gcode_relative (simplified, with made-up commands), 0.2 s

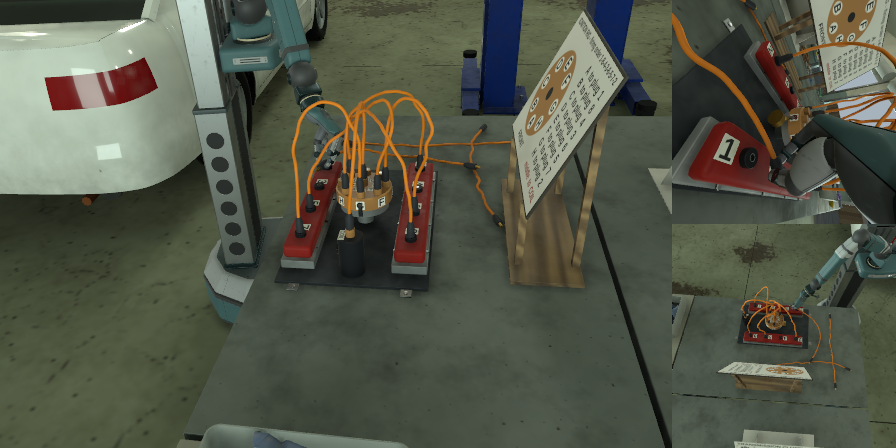R 308 -622 947, -26 -44 -86, 82 -57 4, 4, tips 15 33 124, 16 58 125, 6 45 62. Base. Camera 430 -2005 1660, -6 84 -55, 100 3 -7

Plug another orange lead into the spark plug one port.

G91 G1 X5.5 Y36.7 Z14.3 A8.3 B-5.9 C-8.6 S0.0
M100 (thumb) -0.3 -1.5 0.2
M100 (index) -0.1 1.0 0.5
